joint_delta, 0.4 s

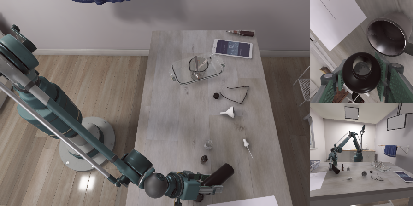R joints 85 44 126 40 57 -108, 290 -1105 937, 58 -50 -65, 2 80 -60, 54. Torso joints 81. Camera 80 -1075 1891, 32 40 -86, 68 -73 -9

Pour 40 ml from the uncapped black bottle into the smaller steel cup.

R506504510539498489499
